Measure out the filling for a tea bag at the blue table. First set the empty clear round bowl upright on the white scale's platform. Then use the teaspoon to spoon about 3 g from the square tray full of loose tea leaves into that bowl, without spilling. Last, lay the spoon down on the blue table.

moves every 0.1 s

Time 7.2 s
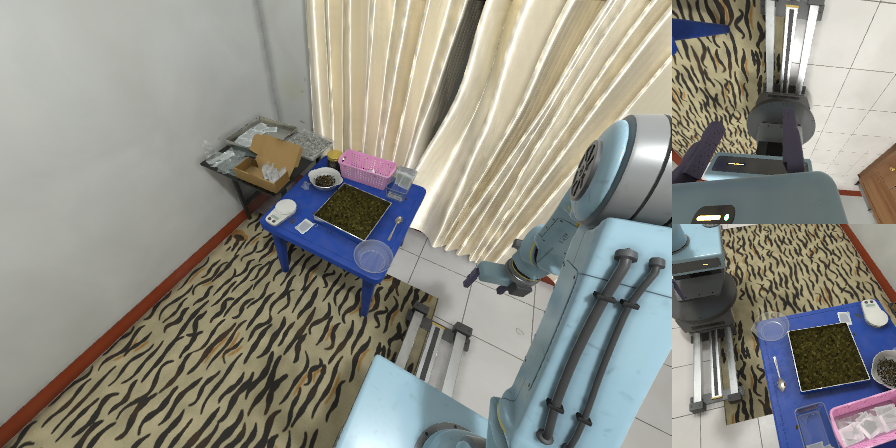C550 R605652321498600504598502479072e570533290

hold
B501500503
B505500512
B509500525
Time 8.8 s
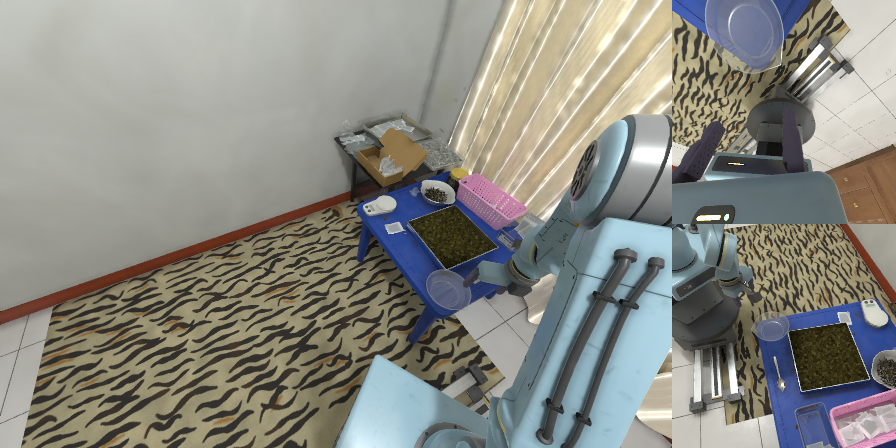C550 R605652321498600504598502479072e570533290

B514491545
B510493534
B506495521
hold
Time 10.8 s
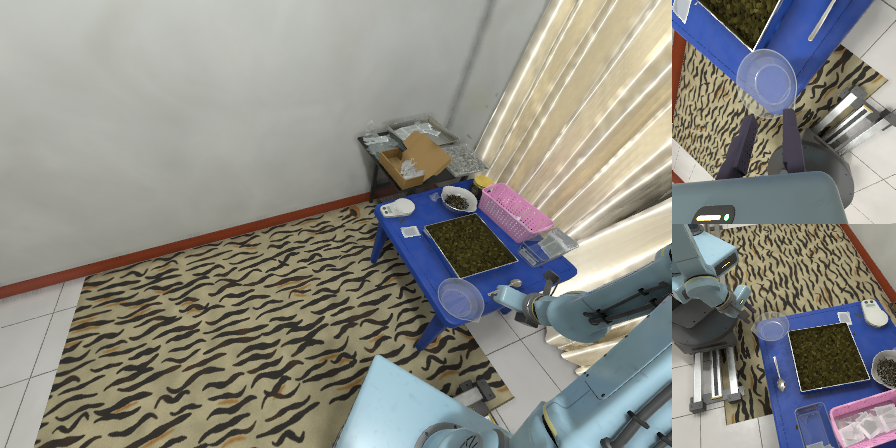C550 R616666318494588548590526465031e606541280

R515528500517507504500
R513536503513506502500
R506539508506503500500
R501529508502501500500
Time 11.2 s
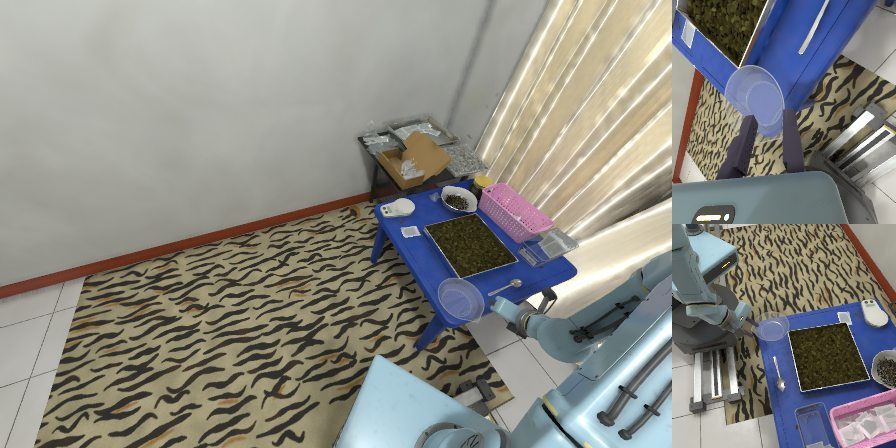C550 R620680320495578563586535464031e620558288

hold
R500500500
hold
R500501500
R496510504
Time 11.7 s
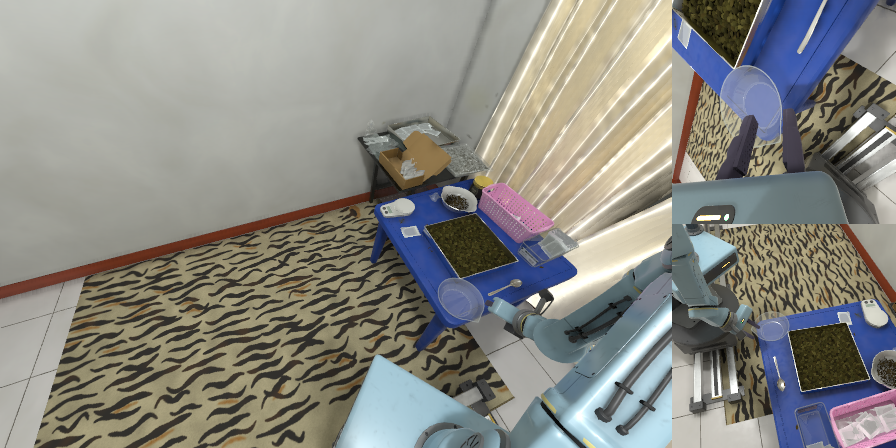C550 R620683321495577563586536463031e621562289

R491522508501500500500
R490526511
R492523512
R495518513
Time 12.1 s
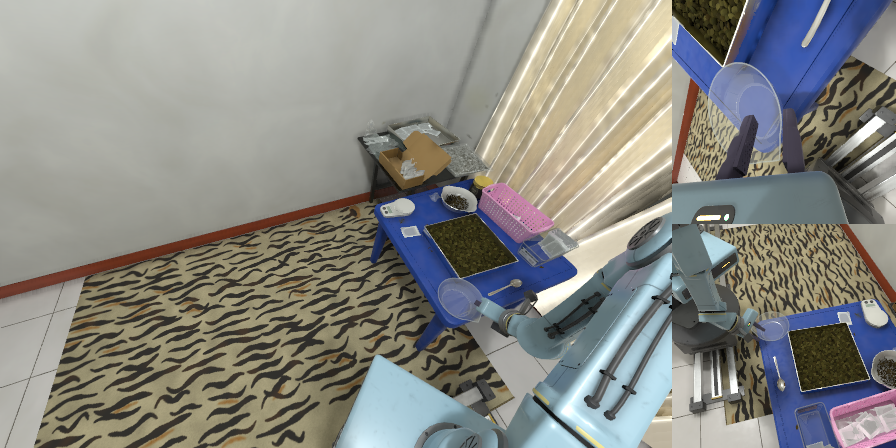C550 R617692325495577564586536464031e622571297

R497516512
R499510509
hold
R500500500
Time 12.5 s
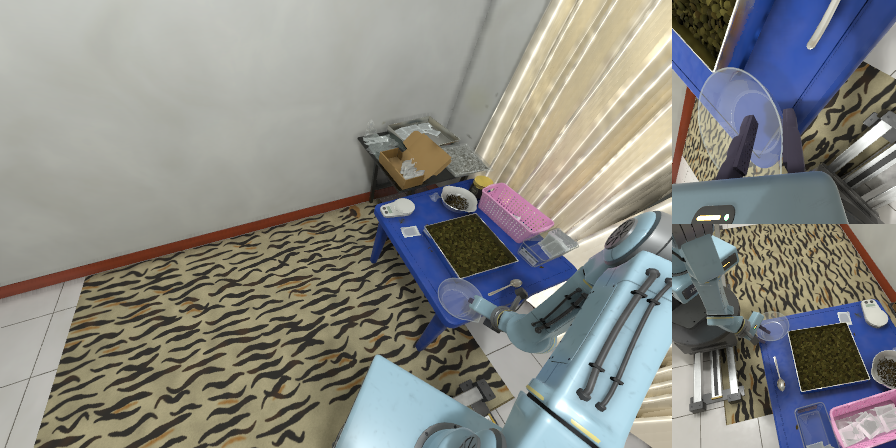C550 R616697329495577564586536464031e621576301

hold
R500500500
hold
R500500500500500500469
R499500501
R498499501
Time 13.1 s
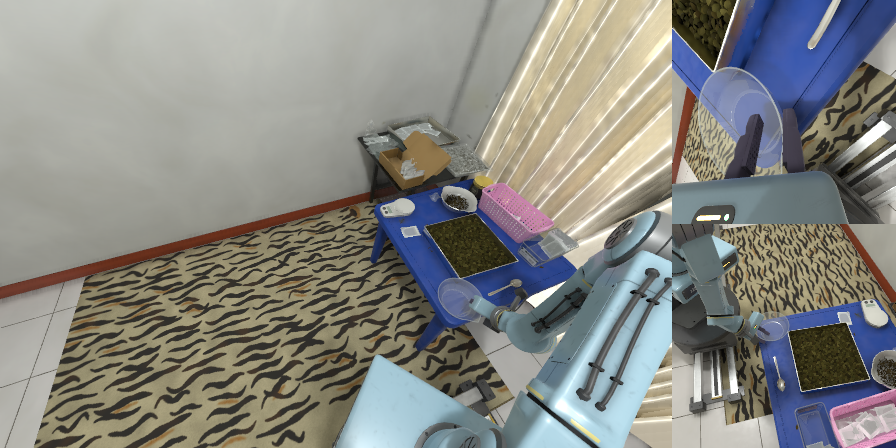C550 R616697329495577564586536464019e621576301

hold
R499499500
hold
hold
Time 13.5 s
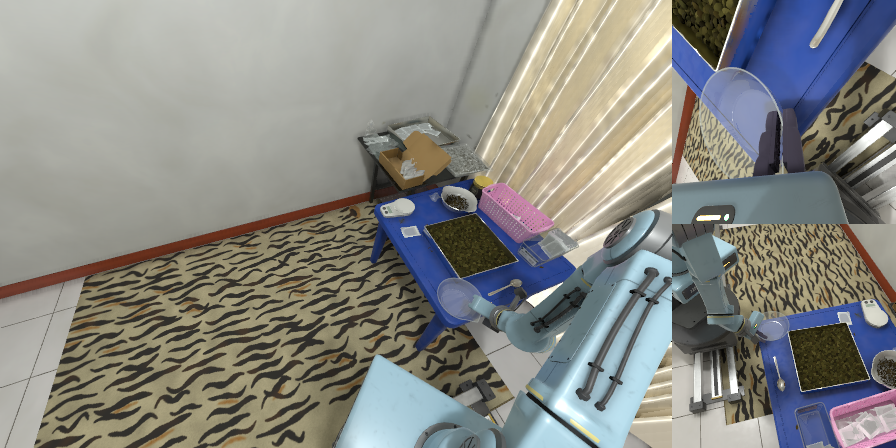C550 R615697329495577564586536464004e620576301

R500480501
R499460502e488460483
R496457510500502500500e482457485
R494468521500503501500e477469495
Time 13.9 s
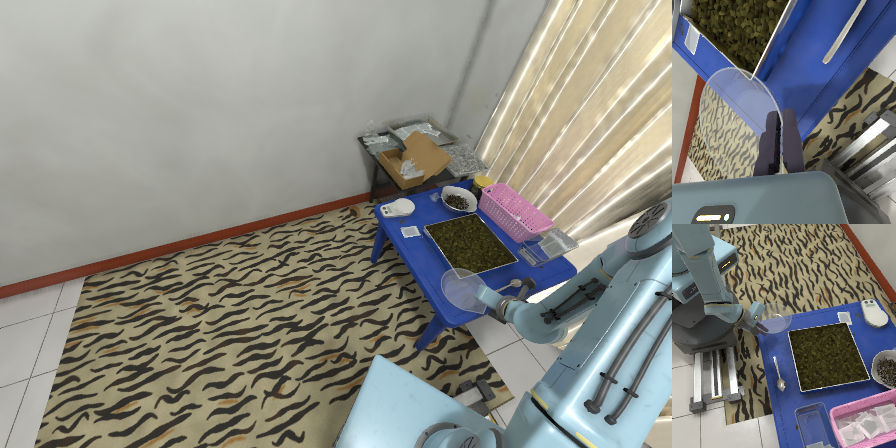C550 R614682332496577564585536462004e616563296

R489481537500505501500e470483511
R485491549500507500500e466495522
R482497557500508499500
R482499557501508499500
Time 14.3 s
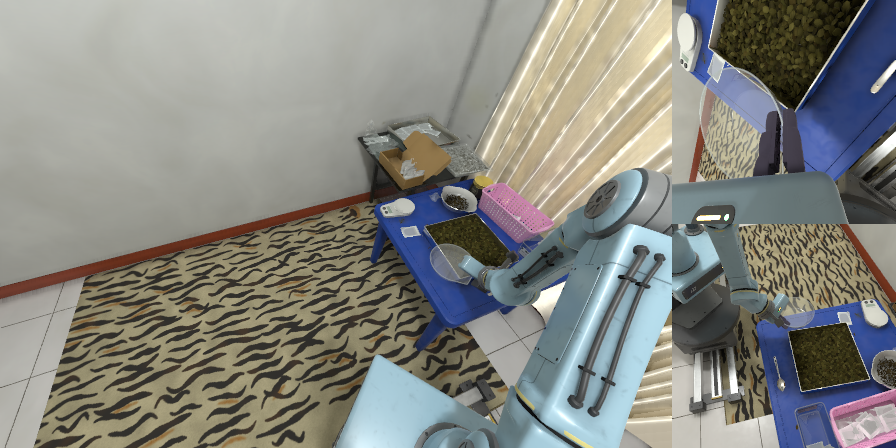C550 R609679350502577564582536455004e602559304

R482500558501508500500
R481499559500508500500e451510529
R481499558500508500500e440513531
R481498558500508500500e439516528
